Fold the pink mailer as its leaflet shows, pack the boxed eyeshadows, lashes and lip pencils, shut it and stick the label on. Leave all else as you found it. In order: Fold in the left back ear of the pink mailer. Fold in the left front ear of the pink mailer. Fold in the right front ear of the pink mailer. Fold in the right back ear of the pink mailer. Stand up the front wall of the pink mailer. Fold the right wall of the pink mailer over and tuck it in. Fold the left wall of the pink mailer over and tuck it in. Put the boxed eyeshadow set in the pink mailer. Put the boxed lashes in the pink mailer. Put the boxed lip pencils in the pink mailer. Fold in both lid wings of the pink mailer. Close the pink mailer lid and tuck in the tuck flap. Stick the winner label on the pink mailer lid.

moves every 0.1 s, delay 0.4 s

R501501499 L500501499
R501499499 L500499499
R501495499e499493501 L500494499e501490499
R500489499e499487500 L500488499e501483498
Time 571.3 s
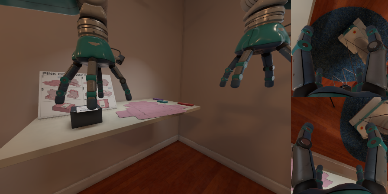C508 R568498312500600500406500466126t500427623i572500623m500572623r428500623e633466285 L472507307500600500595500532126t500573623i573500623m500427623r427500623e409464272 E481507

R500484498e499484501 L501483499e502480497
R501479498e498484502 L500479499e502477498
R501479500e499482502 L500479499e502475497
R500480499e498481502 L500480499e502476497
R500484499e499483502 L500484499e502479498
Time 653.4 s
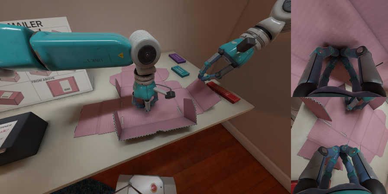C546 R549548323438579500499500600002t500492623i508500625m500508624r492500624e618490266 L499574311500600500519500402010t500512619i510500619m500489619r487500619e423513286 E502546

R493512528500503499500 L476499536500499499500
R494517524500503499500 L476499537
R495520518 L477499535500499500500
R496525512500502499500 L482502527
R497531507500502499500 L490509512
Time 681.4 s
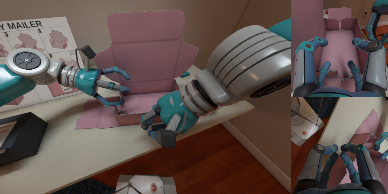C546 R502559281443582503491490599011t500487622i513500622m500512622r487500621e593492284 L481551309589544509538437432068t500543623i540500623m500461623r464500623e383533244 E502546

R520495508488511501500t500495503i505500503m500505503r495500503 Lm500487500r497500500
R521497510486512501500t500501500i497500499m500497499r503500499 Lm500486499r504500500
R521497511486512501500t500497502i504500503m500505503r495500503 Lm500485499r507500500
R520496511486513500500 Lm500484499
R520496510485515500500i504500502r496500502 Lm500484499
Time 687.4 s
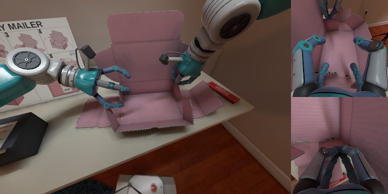C546 R530556327487593533564483575001t500493624i507500624m500507624r493500624e588468291 L481551309589544510538438431079t500546623i546500623m500454623r453500623e384534244 E502546

Rt500527478i462500463m500463463r538500463 L497494502500500500500
Ri463500464 L496490503496500496500m500498500
Rt500528478i463500464m500463464 L493487506490499492500m500508501
R498507499 L491485507486499489500m500511501
L490484508485499489500
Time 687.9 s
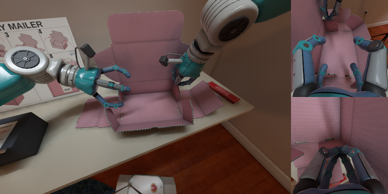C546 R530557327486593533563482575000t500494623i506500623m500506623r494500624e588468291 L481550309589545510538438431087t500546623i546500623m500446623r453500623e384534244 E502546

L492489506489500492500
L496496503495500496500
hold
L498503500
hold
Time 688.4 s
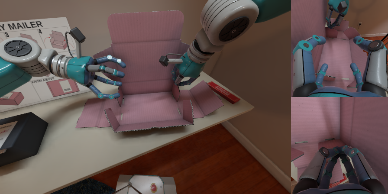C546 R530557327486593533564482575000t500495623i505500623m500505623r494500624e588468291 L479541311594534504530423444082t500546623i546500623m500451623r453500623e384533246 E502546

hold
hold
L498504501
hold
hold
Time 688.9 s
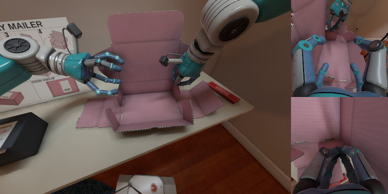C546 R530557327486593533564482575000t500495623i505500623m500505623r494500624e588468291 L478540312595530503527420447080t500546623i546500623m500453623r453500623e384533246 E502546

L497503500501500500500t500501500i502500500m500499500r499500500
L492503495506502503500t500505500i505500500m500496500r496500500
L486504490511504507500i505500500
L483505487514505509500
L483505487515506509500
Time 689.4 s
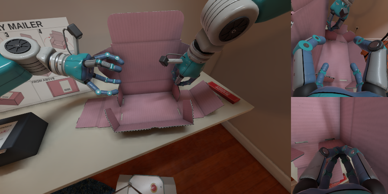C546 R530557327486593533564482575000t500495623i505500623m500505623r494500624e588468291 L478540312595530503527420447080t500546623i546500623m500453623r453500623e384533246 E502546

L483504487515506509500
L483504487515505509500
L483505487515505509500
L485508487514505509500
L495516490510505508500e511505515
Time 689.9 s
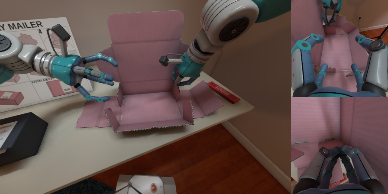C546 R530557327486593533564482575000t500495623i505500623m500505623r494500624e588468291 L472541307591541504532436430088t500551623i550500623m500450623r450500623e377530243 E502546

L504525492506504507500
L510529494504504507500
L511527495504504506500
L515515501502503504500
L518502508501501502500
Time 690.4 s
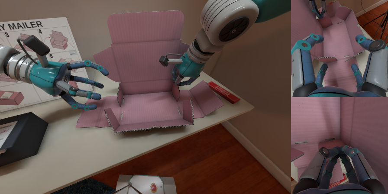C546 R530557327486593533564482575000t500495623i505500623m500505623r494500624e588468291 L466543300584554508533461414088t500551623i551500623m500449623r450500623e370526237 E502546

L523497511
L525498508
L526502503
L526506498
L525510494r500500501
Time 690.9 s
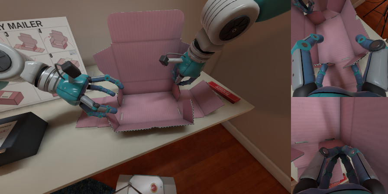C546 R530556327486593533564482575000t500495623i505500623m500505623r494500624e588468291 L475553300578562508532471410088t500551623i551500623m500449623r449500623e376529242 E502546

L522513490
L517516486r500500501
L510515486e532512505
L498501501e525504515
L487486520e518495529
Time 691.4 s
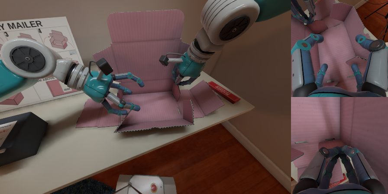C546 R530556327486593533564482575000t500495623i505500623m500505623r494500624e588468291 L490554300578562508532471410088t500551623i551500623m500449623r449500623e386533248 E502546

L479480529497498497500
L476481528494496495500
L476482524493495493500
L479486520491495492500
L484492513489495491500
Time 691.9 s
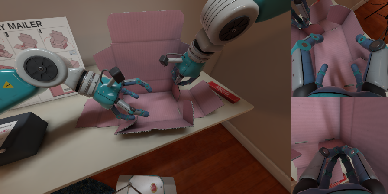C546 R530556327486593533564482575000t500495623i505500623m500505623r494500624e588468291 L494556298578562508532471410089t500551623i551500623m500449623r449500624e389535248 E502546

L489497506487495491500
L491500503486495491500
L492500502486495490500
L492499502486495490500
L491499502486495490500
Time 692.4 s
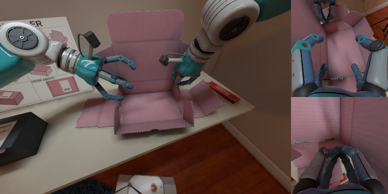C546 R530556327486593533564482575000t500495623i505500623m500505623r494500624e588468291 L483545311585553506534454418089t500551623i551500623m500449623r449500624e385531251 E502546

L491500503486495490500
L492500503487496491500
L495501502492497495500
hold
hold
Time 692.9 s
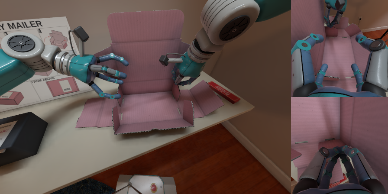C546 R530556327486593533564482575000t500495623i505500623m500505623r494500624e588468291 L480543312592539503531431434089t500551623i551500623m500449623r449500624e386533247 E502546

L498509500498500499500
L498515500496500499500
L498515500
L498512501
L498511501
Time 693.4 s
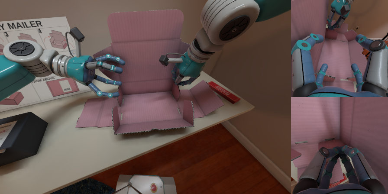C546 R530556327486593533564482575000t500495623i505500623m500505623r494500624e588468291 L478542313595531503527420447089t500551623i551500623m500449623r449500624e387535246 E502546

L498511500i501500500
Lm500497500
Lm500494500
Lm500492500
Lm500491499
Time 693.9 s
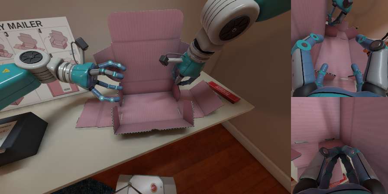C546 R530556327486593533564482575000t500495623i505500623m500505623r494500624e588468291 L478547313595530502527418449088t500551623i551500623m500450623r449500624e388536245 E502546

R499506499t500527478i463500465m500464465r538500464 Lm500489499
R499500498t500516487i475500479m500475479r527500478 L499507500496500500500m500488499
R498493496t500493498i502500496m500503496r499500495 L499507501495500499500m500487499
R497487496500500500500t500478501i523500500m500524500r477500500e522488491 Lm500486499
R497484495500499501500t500480501i525500501m500526501r475500501e526486489 Lm500484498
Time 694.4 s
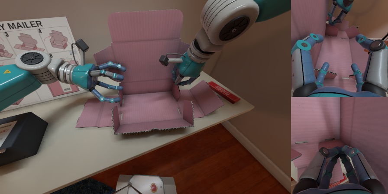C546 R530556327486593533564482575000t500495623i505500623m500505623r494500624e588468291 L478548313595530502527419448083t500551623i551500623m500455624r449500624e388536245 E502546

R497487487499493503500t500480502m500522502r478500502e534489485 Lm500483498
R497490478498486506500t500490500e541490480 Lm500481498
R496492473497483508500e543490478 Lm500480498
R495493472497483508500e540491478 Lm500479497e516502514
R495494472497483508500e536490478 Li501500501m500479497
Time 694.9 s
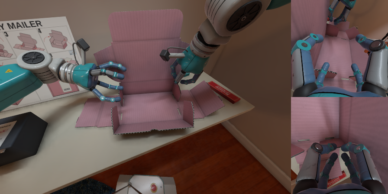C546 R530551325486593533563483576028t500478623i519500622m500520622r480500623e589464290 L478547313595530502527417451083t500551623i551500623m500455623r449500624e388536245 E502546

R495495471496483508500e534490478 Lm500478497
R495494470496483508500 Lm500477496
R492496468496483508500 Lm500477496
R483505463499485505500 Lm500477495
R473514459502488503500 Li499500499m500476495
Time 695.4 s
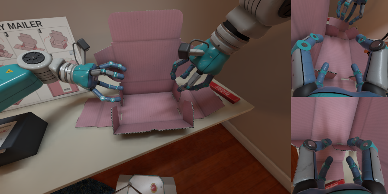C546 R528546312465591522540493591049t500469623i531500624m500531623r469500623e599459285 L478547313596529502526417451084t500551623i551500623m500454624r449500624e389536245 E502546

R468519456503489502500 Lm500476495
R468519456503489502500 Lm500475494
R468519456503489502500e507531493
R469519458504489502500e505531492 Lm500475494
R471521463503490502500e507530490 Lm500474494
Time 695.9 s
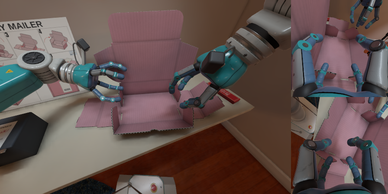C546 R522546294450586509514498599049t500469623i531500624m500531623r469500623e603463283 L478547313596529501526417451086t500551623i552500624m500452624r449500624e389536245 E502546

R476523471502492502500e510526488
R486529486502496501500e516518486 Lm500474494
R494532500e522511485 Lm500474494
R497521510 Lm500473494
R497505513
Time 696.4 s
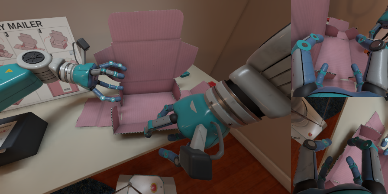C546 R506555272445583504494491599049t500469623i531500624m500531623r469500623e594486285 L478547313596529501526417450087t500551623i551500623m500451623r449500624e389536245 E502546

R497493516
R496490519
R496491519m500503501 Lm500473493
R496494518
R496497517499499500500m500505501
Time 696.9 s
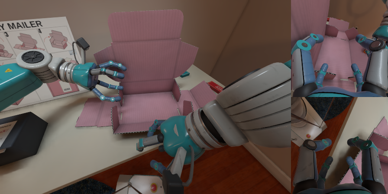C546 R503565271444583504491489599049t500469623i531500624m500531623r469500623e590494284 L478547313596530501526417450088t500551623i551500623m500450623r449500624e389536245 E502546

R496499516m500506501
R496501510
R497502504500500499500m500508502 L496511500497500500500
hold
Rm500508502
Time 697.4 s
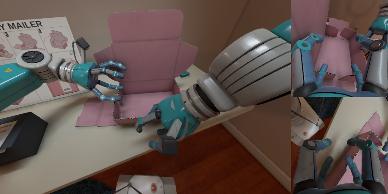C546 R502560280443582504491489599046t500469623i531500624m500528622r469500623e589485288 L478547313596530502526417450089t500551623i551500623m500449623r449500624e389536246 E502546

hold
Rm500507501
hold
L496511499498500500500
R497503501 L496512498501501500500
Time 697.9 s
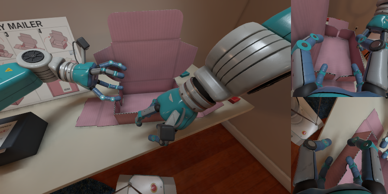C546 R502559283443582504491489599048t500469623i531500624m500530623r469500623e588483289 L478547313595530501526418450089t500551623i551500623m500449623r449500624e389536246 E502546

R497503502 L496513496504502500500
L495514495507503501500
Rm500505500 L495514495508503501500
L495514495509503500500
L495515495511502500500m500475493
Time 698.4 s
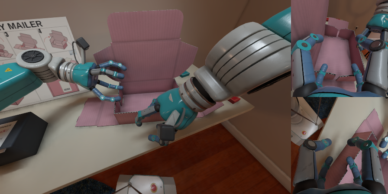C546 R502559284443582504491489599050t500469623i531500624m500532624r469500623e588483289 L478547313595530501526419448089t500551623i551500623m500449623r449500624e389536246 E502546

L495514496507501500500m500475494
Lr499500499
Rm500503501 Lr496500499
Rm500502501 L496511501498500500500m500477494r494500499
Lm500478494
